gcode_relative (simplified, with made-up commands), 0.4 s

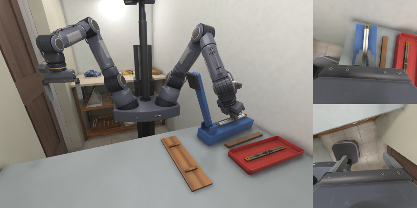R 330 -394 216, 0 0 -100, 0 -100 0, 110. L 430 414 87, -18 56 -81, 95 30 0, 13. Base. Camera 990 -86 445, -90 15 -41, 17 99 -1

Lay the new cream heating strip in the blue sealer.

T2 G91 G1 X-0.2 Y-0.3 Z-7.5 A0.0 B0.0 C0.0 S0.0
